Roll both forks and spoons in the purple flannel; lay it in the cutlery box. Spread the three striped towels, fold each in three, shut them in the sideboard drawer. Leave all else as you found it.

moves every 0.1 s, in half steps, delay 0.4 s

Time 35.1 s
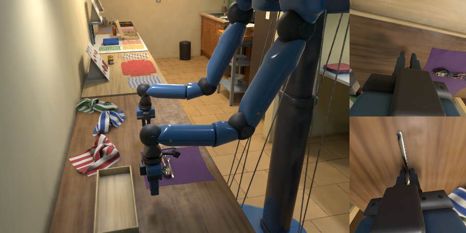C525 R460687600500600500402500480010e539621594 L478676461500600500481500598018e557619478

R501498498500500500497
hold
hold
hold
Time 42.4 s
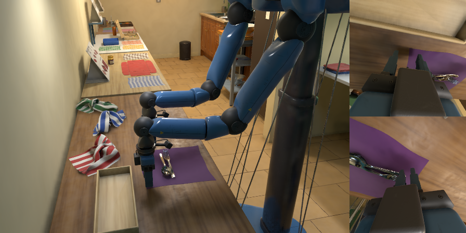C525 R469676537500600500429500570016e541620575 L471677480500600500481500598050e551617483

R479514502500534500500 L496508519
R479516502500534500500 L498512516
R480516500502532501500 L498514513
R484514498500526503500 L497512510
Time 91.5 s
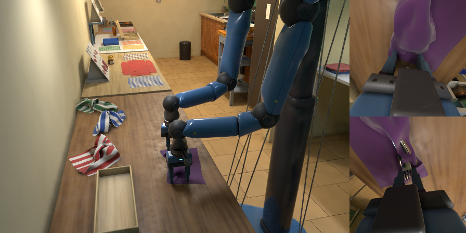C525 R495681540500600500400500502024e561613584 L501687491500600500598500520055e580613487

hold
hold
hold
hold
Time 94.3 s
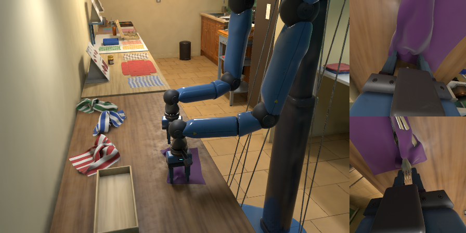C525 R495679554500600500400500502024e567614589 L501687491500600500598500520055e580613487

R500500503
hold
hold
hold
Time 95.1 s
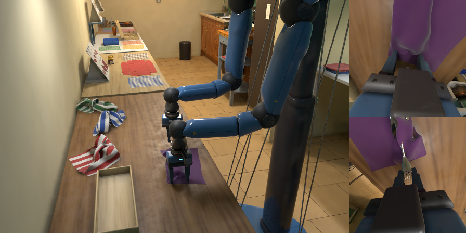C525 R495678557500600500400500502024e568614590 L501687491500600500598500520055e580613487

hold
hold
hold
hold
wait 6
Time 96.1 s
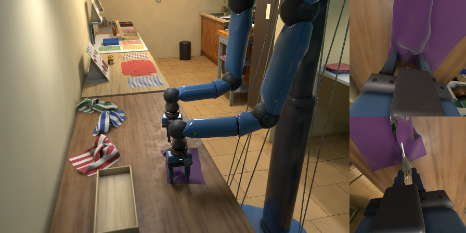C525 R495678557500600500400500502024e568614589 L501687491500600500598500520055e580613487

hold
hold
hold
hold
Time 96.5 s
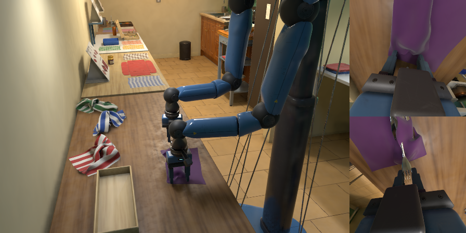C525 R495678557500600500400500502024e568614589 L501687491500600500598500520055e580613487

hold
R499500502
R499500504
R500498510
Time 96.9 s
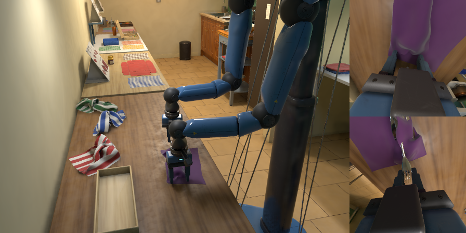C525 R495678557500600500400500502024e568614589 L501687491500600500598500520055e580613487

R501498516
R500498520
R499496522
R499496522
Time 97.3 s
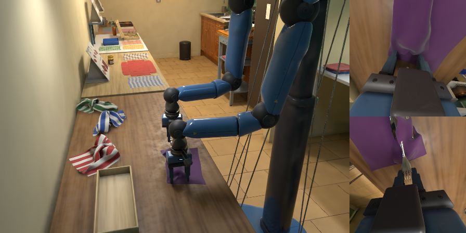C525 R495678558500600500400500502024e568614590 L501687491500600500598500520055e580613487

R500498523
R502498521
R500498523
R499498522
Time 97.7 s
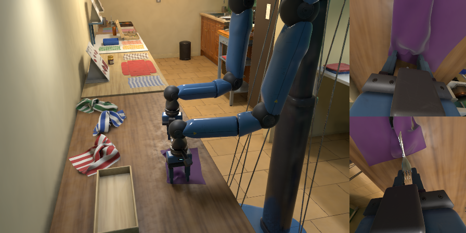C525 R495678562500600500400500502024e570614590 L501687491500600500598500520055e580613487

R500498523
R499498524 L501504498
R499498524
R500498523
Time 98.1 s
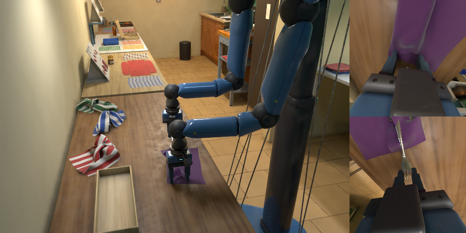C525 R495677567500600499400500502024e571615591 L501687491500600500598500520055e580613487

R500498523
R500500523503500500500
R500500523
R501498526
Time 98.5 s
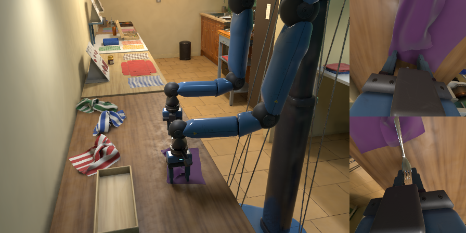C525 R495677573500600499400500502024e573615592 L501687491500600500598500519055e580613487

R499498524
R499498524
R499498524
R500498523
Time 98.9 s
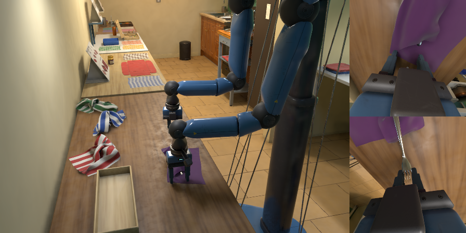C525 R496677577500600500400500502024e574615592 L501687491500600501598500519055e580613487

R500498523
R499498524
R500500523
R500500520
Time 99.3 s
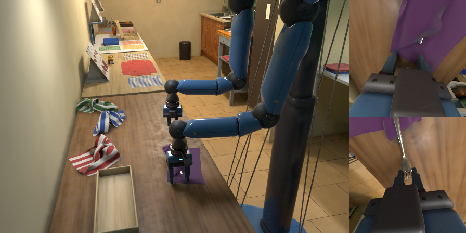C525 R496676583500600500400500502024e575615592 L501687491500600501598500519055e580613487

R500498517
R500498513
R500500507
R500500503
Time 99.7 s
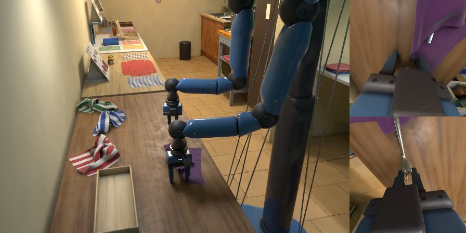C525 R496676587500600500400500502024e575615592 L501687491500600500598500520055e580613487

hold
hold
hold
hold
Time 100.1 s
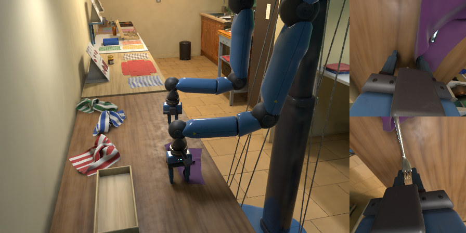C525 R496676589500600500400500502024e575615592 L501687491500600500598499520055e580613487

hold
hold
hold
hold
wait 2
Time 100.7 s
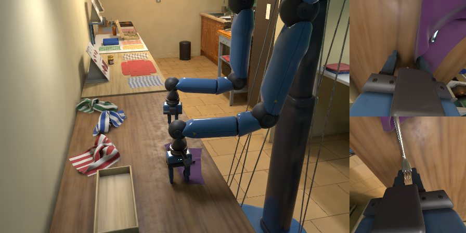C525 R496676589500600500400500502024e576615592 L501687491501600500598499520055e580613487

hold
L501504498
L501506498
L501508498
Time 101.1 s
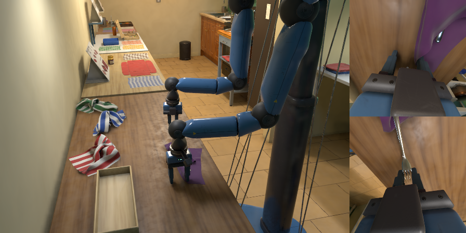C525 R496676589500600500400500502024e576615592 L501687491501600500598499520055e580613487

hold
hold
L501510498
hold
hold
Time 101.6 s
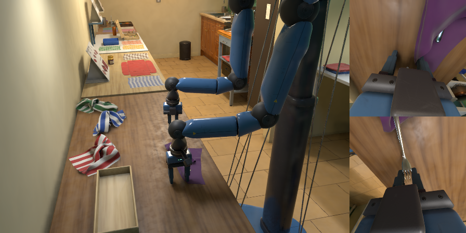C525 R496676589500600500400500502024e576615592 L501687491501600500598499520055e579613487

hold
R499500502
R499500504
R498500506
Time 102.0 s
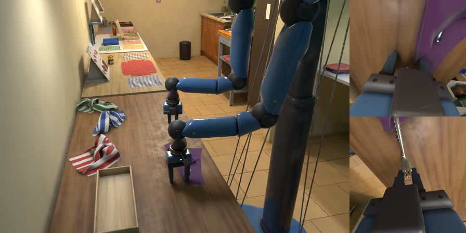C525 R496676589500600500400500502024e576615592 L501687491501600500598499520055e579613487

R500498507
R500498510
R499500512
R499500512
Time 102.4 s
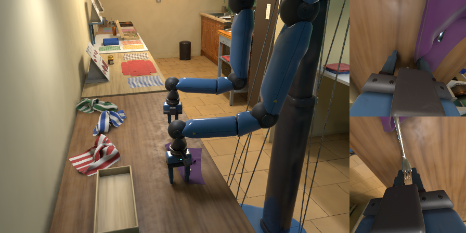C525 R496676590500600500400500502024e576615592 L501687491501600500598499520055e579613487

R498498513
R499498514
R498498513
R498498513
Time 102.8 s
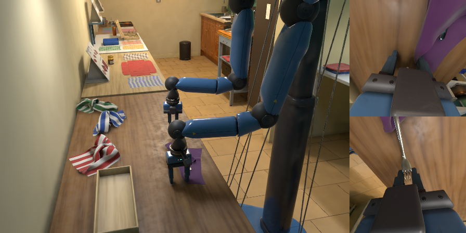C525 R496676592500600500400500502024e576615592 L501687491501600500598499520055e579613487

R499498514
R499498514
R498498516
R498498513
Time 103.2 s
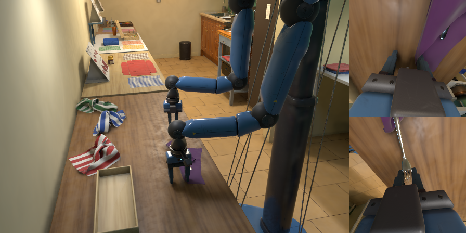C525 R496676595500600500400500501024e575615592 L501687491501600500598499520055e579613487

R499500512
R497500510
R498498509
R500498507
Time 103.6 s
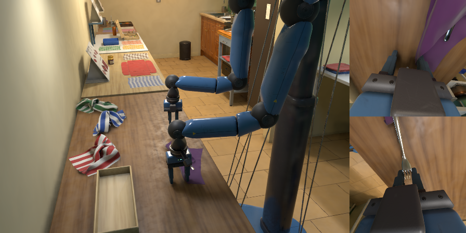C525 R496676598500600500400500502024e576615592 L501687491501600500598499520055e579613487

hold
R499500504
hold
hold
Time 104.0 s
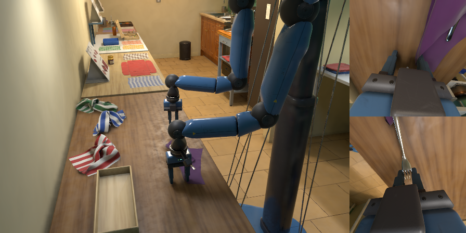C525 R496676599500600500400500501024e575615592 L501687491501600500598499520055e579613487

hold
hold
hold
hold
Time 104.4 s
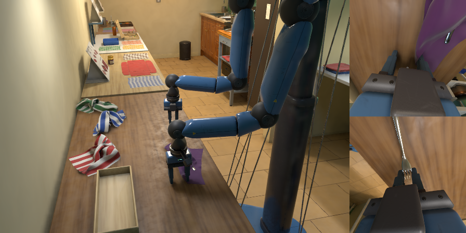C525 R496676600500600500400500502024e575615592 L501687491501600500598499520055e579613487

R497498508 L501508498
R495498516497496500500 L501506498
R492496531497492500500 L501502498
R487496548498488499500 L501498498
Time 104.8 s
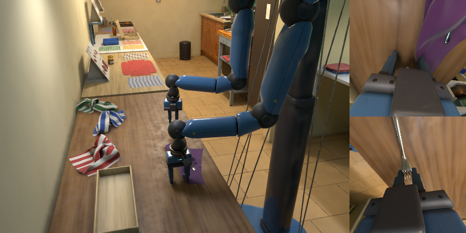C525 R496676600500600500400500502024e575615592 L501687491501600500598499520055e579613487

R484496561498486499500 L500490500
R481498568497484500500 L499484502
R479502574496486499500 L499480502
R477504578496488499500 L502476501
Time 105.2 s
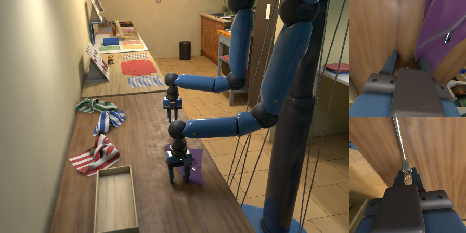C525 R494675607500600498400500496024e572615592 L502687491501600500598499520055e580613487

R475510576496490499500 L502474507
R477514570496492499500 L502472514
R485516546496494499500 L504468525
R493516520 L508464536
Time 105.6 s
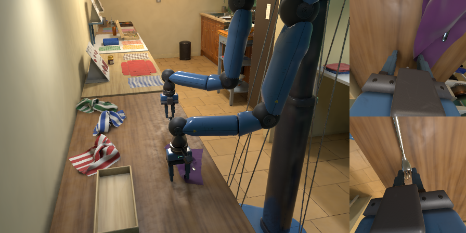C525 R491675621501600495401500486024e566614594 L502683491500600500598500520055e580613487

R499516504500500500497 L511464538
R501514498 L512468537500500500500
R501510498 L507478528
R500506500 L504486518
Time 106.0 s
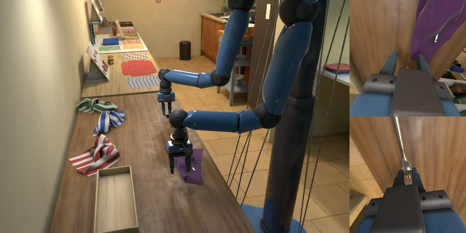C525 R486679634502600491402500481024e556612601 L502677496500600500598500520055e582614487

L501492508
hold
hold
R501500498
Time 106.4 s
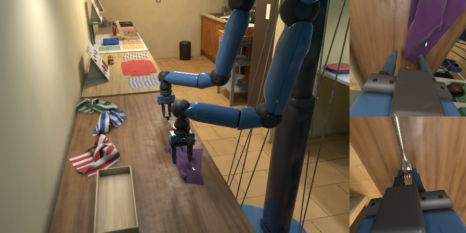C525 R487682634502600492402500481024e555612602 L504670503500600500598500520055e583614488

hold
hold
hold
R500500500499498502521
hold
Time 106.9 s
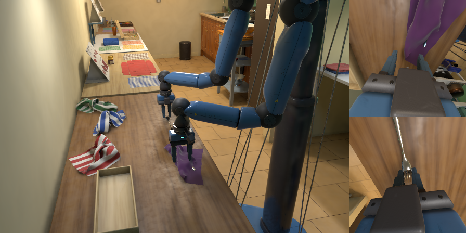C525 R486682634502600492402500481024e555612602 L505670503500600500598500520055e583614488

R500498500500500500500
hold
hold
hold
hold
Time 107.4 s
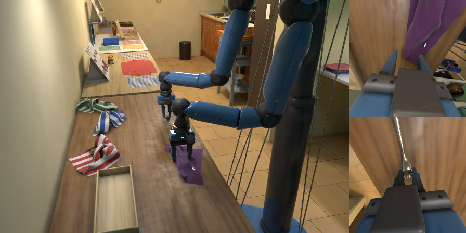C525 R486682634501600491402500480024e555612602 L505670503500600500598500520055e583614488

hold
R500496500
R501490498
R502480497503500500500
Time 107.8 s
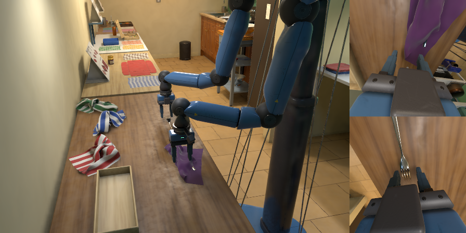C525 R486682634502600491402500480045e555612602 L505670503500600500598500520055e583614488

R501472496504500501500
R502468491
R504470488503500500500
R504480485504500501500
